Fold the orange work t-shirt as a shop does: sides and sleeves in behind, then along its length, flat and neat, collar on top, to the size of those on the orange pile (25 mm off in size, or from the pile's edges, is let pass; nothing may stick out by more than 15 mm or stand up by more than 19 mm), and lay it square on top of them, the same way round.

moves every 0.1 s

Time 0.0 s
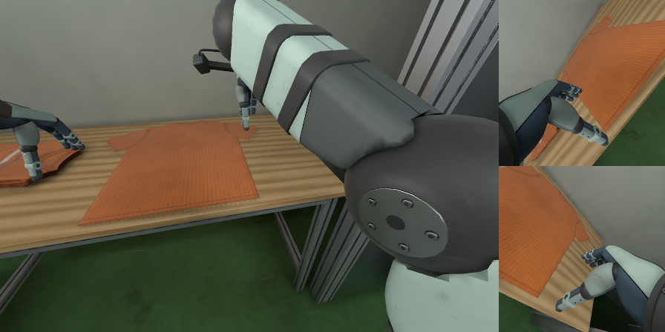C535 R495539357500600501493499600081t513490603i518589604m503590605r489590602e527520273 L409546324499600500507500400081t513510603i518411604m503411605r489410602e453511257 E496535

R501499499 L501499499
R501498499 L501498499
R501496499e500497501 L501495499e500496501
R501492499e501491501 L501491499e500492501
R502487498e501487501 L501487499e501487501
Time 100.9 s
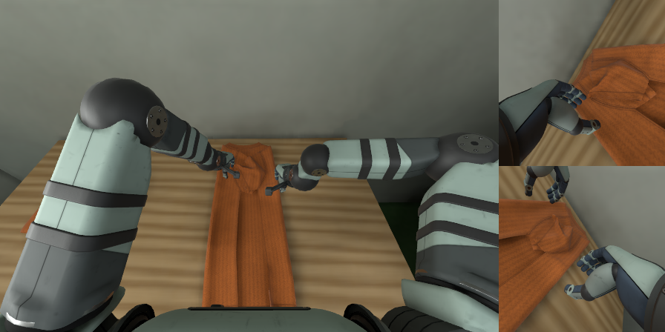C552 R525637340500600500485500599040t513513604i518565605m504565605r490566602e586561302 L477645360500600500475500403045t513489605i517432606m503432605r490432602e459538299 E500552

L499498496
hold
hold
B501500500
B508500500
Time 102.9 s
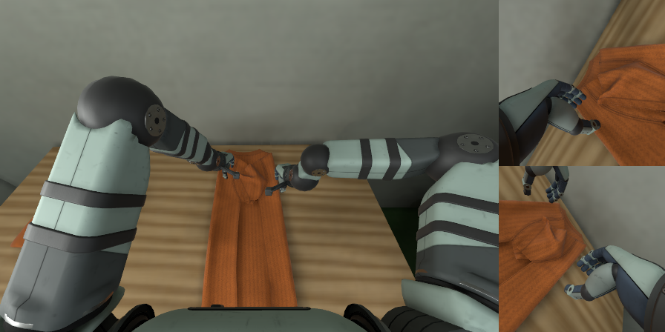C552 R525637340500600500485500599040t513513604i518565605m504565605r490566602e586561302 L477645359500600500475500403045t513489605i517432606m503432605r490432602e459537299 E500552

R481503511500499500500t500505500m500499500r500497500 L491500499500502500500t500499500r500505500
R473504515500498500500t501517497i500491499m500495499 L486499497500502500500t500489499i500506499m500503500
R469505517500498500500t500501500i500498500m500499500 L483498496500503500500t500499500i500501500m500501500r500501500
R467506518500497500500 L481497496500504500500t500499500i500501500r500501500
R466507518501497500500 L480497495500504499500t501487497i500509499m500505499
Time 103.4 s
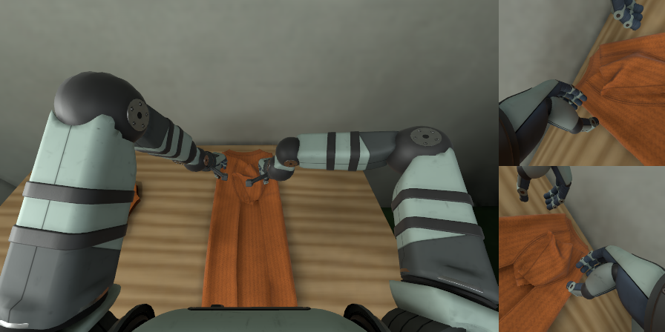C552 R509641349500600499481501598031t513518604i518561605m504562605r490563602e573562307 L469644358500600500469500405036t513484604i517436605m503435605r490436602e454536299 E500552

R468508518501498500500e470512509 L481498495500504499500t499500500i500501500m500501500
R470509518500498500500e471515508 L481498496500504500500t499503500m500501500
R474509516500497500500e473511506 L481498495500504500500
R476509515501497501500e475510505 L481498495500504500500
R478510513501497501500e478511503 L481498495500503500500
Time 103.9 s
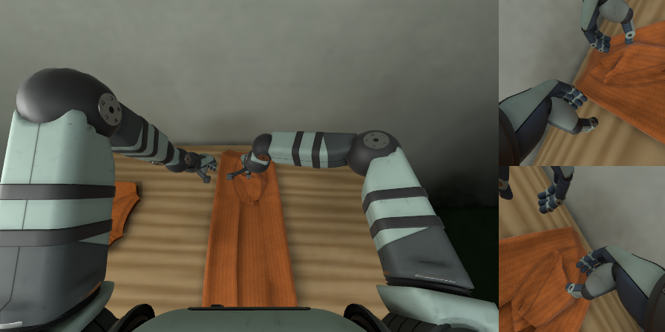C552 R494646359500600500476500597033t513516604i518562605m504562605r490563602e558568311 L458644355500600500462500407035t512484604i517437605m503437605r490436602e445535299 E500552

R481511511e479512502 L481498495500503500500
R484511510501498500500 L481498495500504500500
R486511509500498500500 L481498496500504500500
R488512508 L481498496500504500500
R490513507 L481498495500504500500
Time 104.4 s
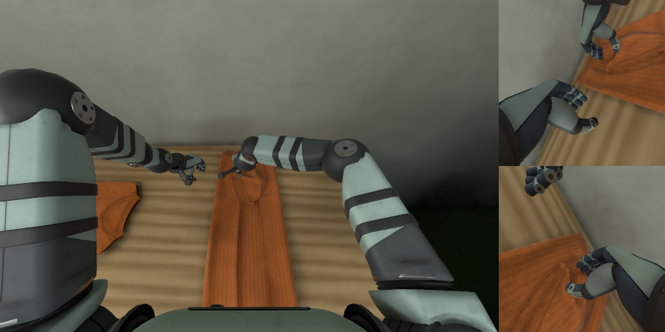C552 R486652364500600499474501596033t513516604i518562605m504562605r490563602e548574311 L449643354500600500456500410035t512484604i517437605m503437605r490436602e437535298 E500552

R492513506 L483498495500504500500
R494512504 L485498496500503500500
R496511503 L487498497500503500500
R499508502 L491498498
R500504500 L495499498
